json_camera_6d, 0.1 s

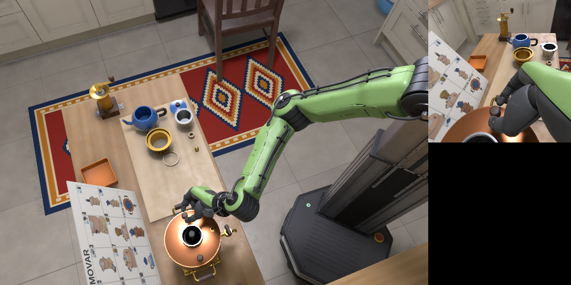R -81 208 1029, -52 67 53, -35 -73 58, 11, tips 16 29 123, 15 66 125, 7 45 63, -10 43 56. Camera 1249, -1 -45 -89
{"arm": {"position": [-0.081, 0.208, 1.029], "rotation": [-0.778, -0.114, -0.618, -0.354, -0.734, 0.580], "gripper": 0.011, "thumb": [0.016, 0.029, 0.123], "index": [0.015, 0.066, 0.125], "middle": [0.007, 0.045, 0.063], "ring": [-0.010, 0.043, 0.056]}}

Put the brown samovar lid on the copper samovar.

{"arm": {"position": [-0.074, 0.197, 1.016], "rotation": [-0.772, -0.123, -0.624, -0.340, -0.749, 0.569], "gripper": 0.013, "thumb": [0.015, 0.026, 0.123], "index": [0.015, 0.067, 0.125], "middle": [0.007, 0.044, 0.069], "ring": [-0.010, 0.042, 0.061]}}
